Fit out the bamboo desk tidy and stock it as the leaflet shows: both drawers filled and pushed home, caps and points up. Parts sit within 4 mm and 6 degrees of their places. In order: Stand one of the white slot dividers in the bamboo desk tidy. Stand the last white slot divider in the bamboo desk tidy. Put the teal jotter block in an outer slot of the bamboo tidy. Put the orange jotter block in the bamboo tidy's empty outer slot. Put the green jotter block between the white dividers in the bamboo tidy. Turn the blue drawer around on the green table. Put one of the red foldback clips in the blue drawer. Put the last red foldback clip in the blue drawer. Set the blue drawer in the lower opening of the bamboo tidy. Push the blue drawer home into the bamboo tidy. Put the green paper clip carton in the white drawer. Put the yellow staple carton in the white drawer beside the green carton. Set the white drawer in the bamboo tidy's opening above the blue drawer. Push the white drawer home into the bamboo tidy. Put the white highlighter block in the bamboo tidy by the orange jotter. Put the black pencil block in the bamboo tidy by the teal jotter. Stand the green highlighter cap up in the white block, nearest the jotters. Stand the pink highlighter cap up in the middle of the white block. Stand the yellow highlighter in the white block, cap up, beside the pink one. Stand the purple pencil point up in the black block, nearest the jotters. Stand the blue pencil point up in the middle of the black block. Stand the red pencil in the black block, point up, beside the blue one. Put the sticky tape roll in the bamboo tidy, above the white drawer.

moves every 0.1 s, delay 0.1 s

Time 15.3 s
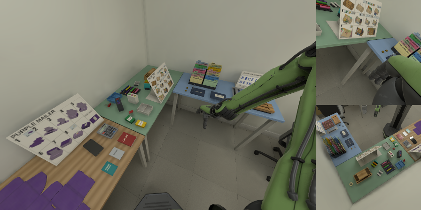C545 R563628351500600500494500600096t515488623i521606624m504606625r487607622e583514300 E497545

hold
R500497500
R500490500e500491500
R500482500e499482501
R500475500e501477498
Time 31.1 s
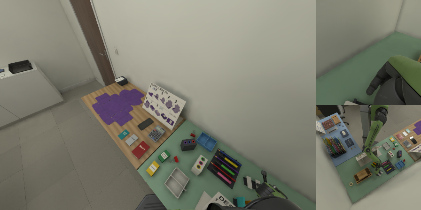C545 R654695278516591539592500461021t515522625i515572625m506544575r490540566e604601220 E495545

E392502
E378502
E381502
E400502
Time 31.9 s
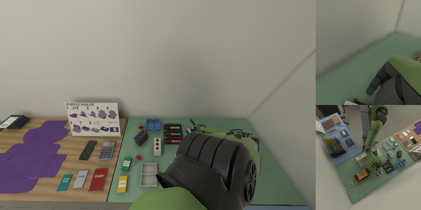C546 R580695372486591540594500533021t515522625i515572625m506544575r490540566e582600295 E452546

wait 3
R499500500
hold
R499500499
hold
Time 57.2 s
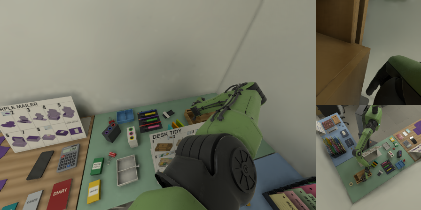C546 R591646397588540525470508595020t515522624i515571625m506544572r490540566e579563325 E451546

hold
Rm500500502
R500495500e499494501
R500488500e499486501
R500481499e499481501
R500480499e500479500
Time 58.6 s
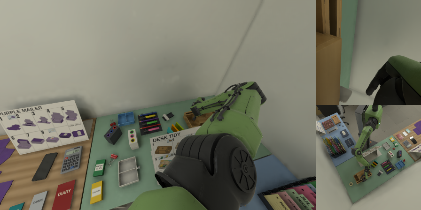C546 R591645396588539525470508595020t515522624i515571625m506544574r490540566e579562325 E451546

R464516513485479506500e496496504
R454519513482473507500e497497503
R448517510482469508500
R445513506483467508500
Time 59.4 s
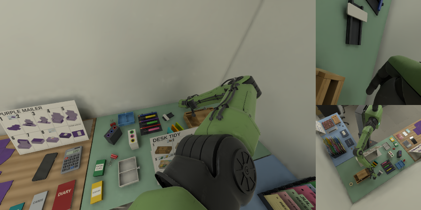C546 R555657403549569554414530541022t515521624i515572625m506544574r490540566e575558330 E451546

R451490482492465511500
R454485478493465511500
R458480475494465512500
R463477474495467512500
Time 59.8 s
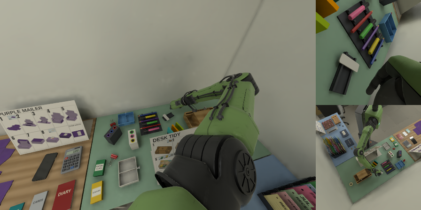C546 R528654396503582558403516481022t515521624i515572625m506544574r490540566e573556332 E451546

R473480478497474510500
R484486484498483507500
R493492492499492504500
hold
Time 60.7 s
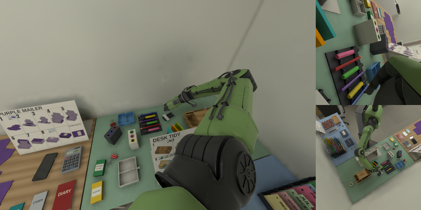C546 R515646386468582547418500443022t515521624i515572625m506544574r490540566e571554333 E451546

R500520501e500519500
R499525501e501523499
R499527500e501524499
R499525501e501522499
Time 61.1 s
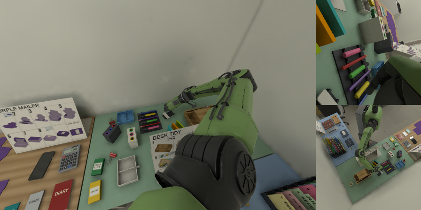C546 R515646385468582548417501444022t515521624i515572625m506544574r490540566e571554333 E451546

R499523501e500522500
R499520501e499521501
R499513502e498516501
hold
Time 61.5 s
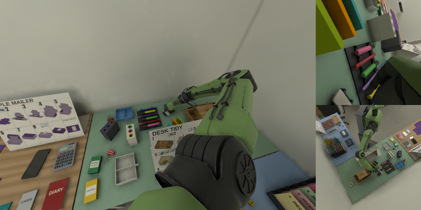C546 R515646385468582548417501444022t515521624i515572625m506544574r490540566e571554333 E451546

hold
hold
hold
hold
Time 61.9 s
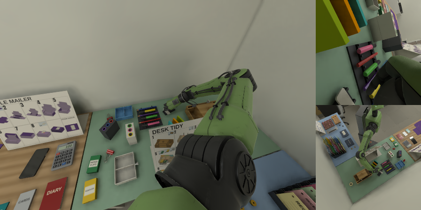C546 R514645386468582547418500443022t515521624i515572625m506544574r490540566e571554333 E451546

R500502499
R500507499e500508500
R500515500e500516500
R500521501e500521500
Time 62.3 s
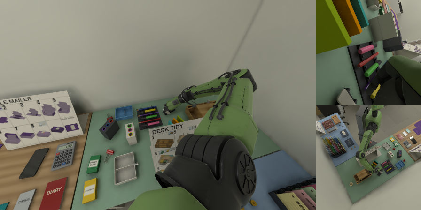C546 R514646385468582547418500443022t515521624i515572625m506544574r490540566e571554333 E451546

R500522501e500522500
R499517500e500518500
R499509500e500510500
hold
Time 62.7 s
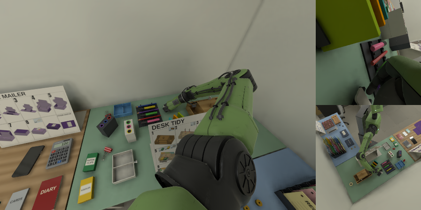C546 R514646386468582547418500443022t515521624i515572625m506544574r490540566e571554333 E451546

hold
Rt502502500i500499500
Rt502505500i500495500
hold
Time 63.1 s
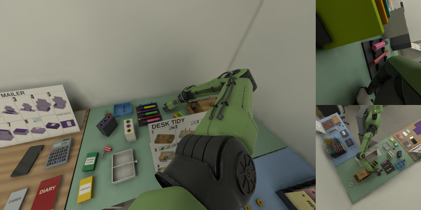C546 R514645386468582547418501443022t513522624i515572625m506544574r490540566e571554333 E451546

Ri500495500
Rt502505500i500499500
hold
Rt502505500
Rt502505500
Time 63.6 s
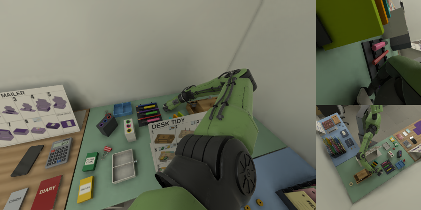C546 R514645386468582548418501443016t513526624i515570626m506544574r490540566e571554333 E451546

Rt502505500
Rt502505500
Rt502505500
Rt503506500
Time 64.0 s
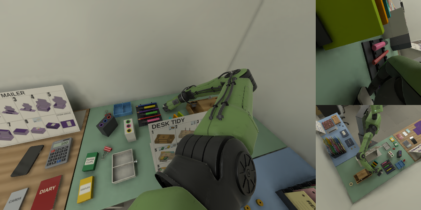C546 R514645386468582548418501443013t513529625i515570626m506544574r490540566e571554333 E451546

Rt503506500
Rt503506500
Rt503503499i500498499
Rt503506498i500493499m500499499r500500499
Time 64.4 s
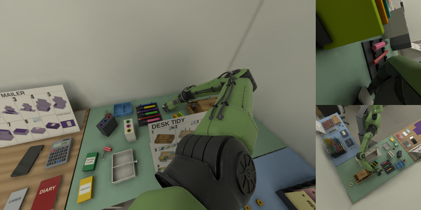C546 R514645386468582548418501443010t512532625i515570626m506544574r490540566e571554333 E451546

Rt503510497i501489498m500500497r500500497
hold
Rm500500497r500500497
Rm500500497r500500497
Rm500500497
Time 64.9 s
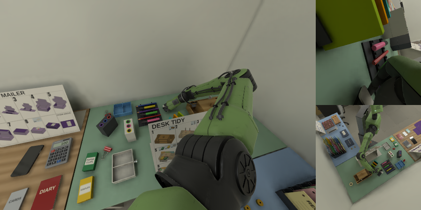C546 R514645386468582547418500443008t513534624i515569626m506544571r490540563e571554333 E451546

Rt503508498m500500497r500500497
R501497499e500497500
R501490499m500500497r500501497e500490500
R500483499t501506498i501493498m500500497e500484500
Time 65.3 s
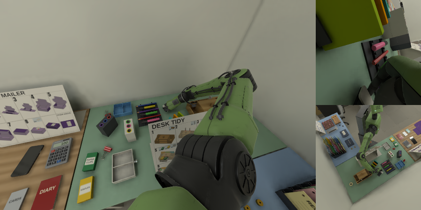C546 R514646386468582547418500443008t514533624i515569626m507544568r490540559e571554333 E451546

R500482499t500504499i501495499r500501499e500483500
R500487499m499500500r500501501e500487500
Rt500505499m500500502
Rr500500502
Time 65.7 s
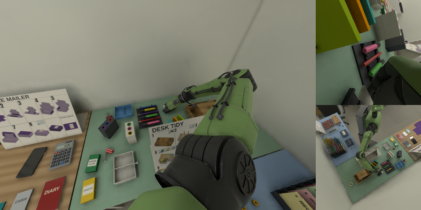C546 R515646386468582547418500443009t514532625i516569625m506544565r490541558e571554333 E451546

hold
hold
R500496501495504501500
R501494503490509502500
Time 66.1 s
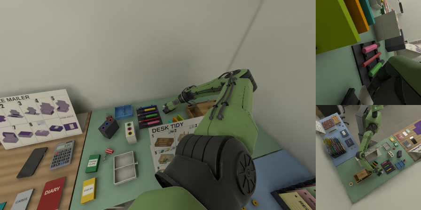C546 R515646386468582547418500443009t514532625i516569626m507544567r490542560e571554333 E451546

R503492504484514503500
R504489504479518505500
R503487505478520505500
R503487505477519505500
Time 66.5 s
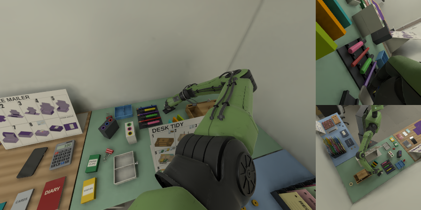C546 R516642387472590533408485463009t514532625i516569626m507544567r490542560e571554333 E451546

R503486504477519505500
R503485504477519505500
R502484503476518505500
R502484503476518506500
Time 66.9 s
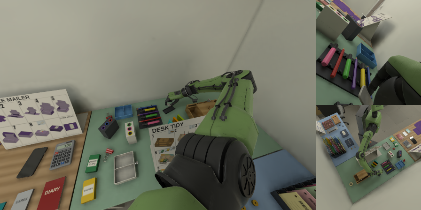C546 R517637388471595509404471498009t514532625i516569626m507544567r490542560e572555333 E451546

R502483504476518506500
R502483505475518506500
R502482505475517505500
R503482504475516506500
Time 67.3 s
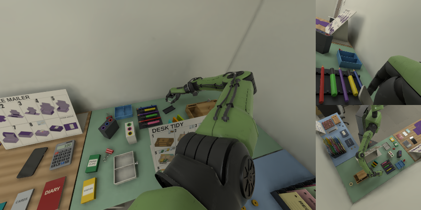C546 R518629389462591483412470536009t513532625i516569626m507544567r490542560e572555332 E451546

R503481505475516506500
R503481505474516506500
R503480506474515506500
R503481506475515506500
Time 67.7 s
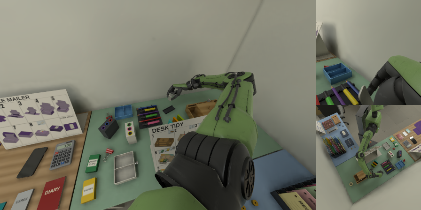C546 R518620390447576461426482565009t513532625i516569626m507544567r490542560e572556332 E451546

R503485505481511505500
R502490503487507504500
hold
R500499500498501501500
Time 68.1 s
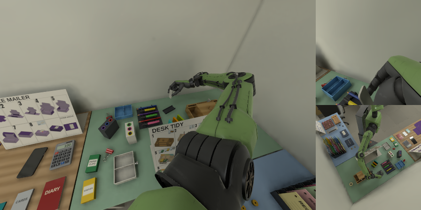C546 R519613392435558452440499580009t513532625i516569626m507544567r490542560e572556332 E451546

hold
hold
B500500499
B500500491
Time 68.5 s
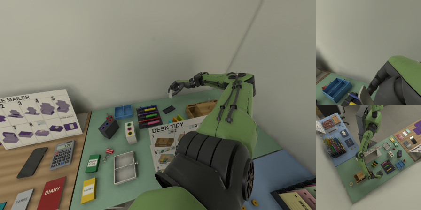C546 R519613392434557451441500581009t513532625i516569626m507544567r490542560e572557332 E451546

B500500476
R501500500 B500500460
R503500500 B500500447
R502500500500500500500 B500500437
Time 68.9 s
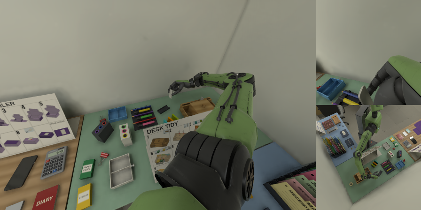C546 R520613392434557451441500581009t513532625i516569626m507544567r490542560e570557333 E451546

R501500500 B500500433
B500500434
B500500439
B500500448
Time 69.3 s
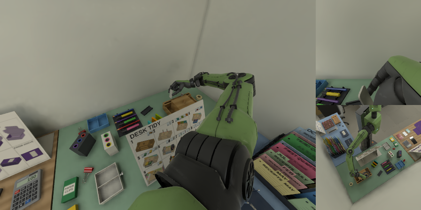C546 R520613392434557451441500581009t513532625i516569626m507544567r490542560e570557333 E451546

B500500462
R498500500 B500500478
R497500500 B503500492
R497499500 B514500500
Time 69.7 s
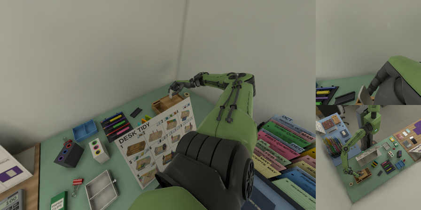C546 R520613392434557452441500581009t513532625i516569626m507544567r490542560e572557332 E451546

B529500502
B539500501
B539500500
B530500500
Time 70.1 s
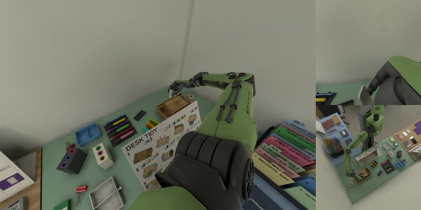C546 R520613392434557451441500581009t513532625i516569626m507544567r490542560e575557330 E451546

hold
B502500498
B499500496
hold
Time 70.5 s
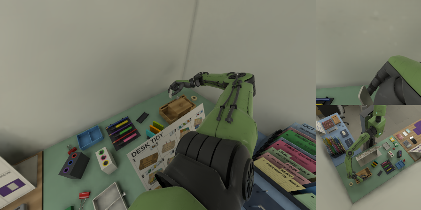C546 R519612392434557451441500580009t513532625i516569626m507544567r490542560e572557332 E451546

hold
hold
hold
hold
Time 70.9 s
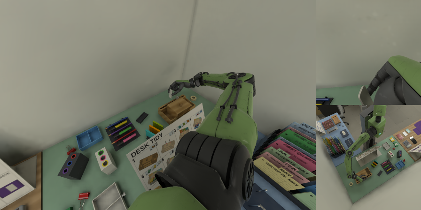C546 R520613392434557451441500581009t513532625i516569626m507544567r490542560e573557332 E451546

hold
hold
R496500499501499500500
R493499498502499499500
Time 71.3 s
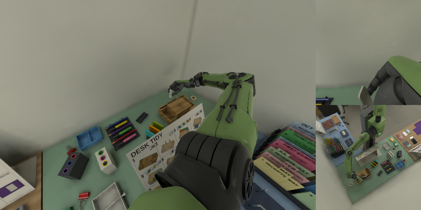C546 R519613392434557451441500581009t513532625i516569626m507544567r490542560e572557332 E451546

R495499499501499499500
hold
hold
hold
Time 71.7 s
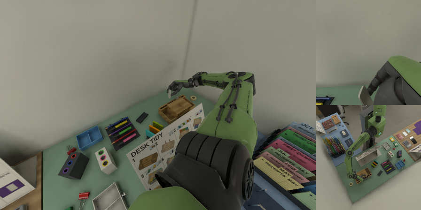C546 R518613392435558451440500580009t513532625i516569626m507544567r490542560e572556332 E451546

R500500500
R499505500e500506500
R499513500e500514500
R500520500e500520500
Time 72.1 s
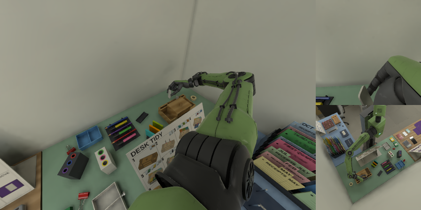C546 R518613392435558451440499580009t513532625i516569626m507544567r490542560e572555332 E451546

R500524501e501522499
R500525500e501523499
R500522500e500522500
R500515500e499518501
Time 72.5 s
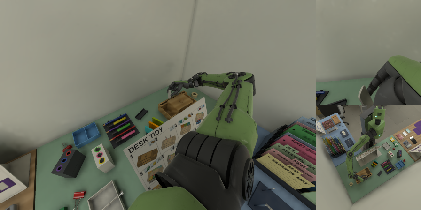C546 R518613391435559452440499580009t513532625i516569626m507544567r490542560e572555332 E451546

hold
hold
hold
R500501499
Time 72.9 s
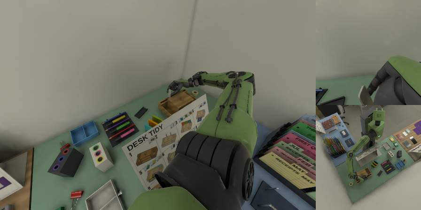C546 R518612392435558451440500580009t513532625i516569626m507544567r490542560e572556332 E451546

hold
hold
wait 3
R500501500
R500505500e500506500
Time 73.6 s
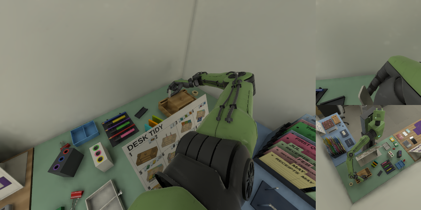C546 R518613392435558451440500580009t513532625i516569626m507544567r490542560e572556332 E451546

R500507500e500509500
R500505500
hold
hold
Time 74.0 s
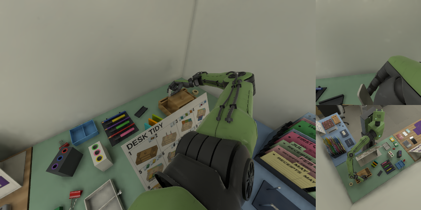C546 R518612392435558451440500580009t514532625i516568626m507544567r490542560e572556332 E451546

hold
hold
R500500500
R500498500
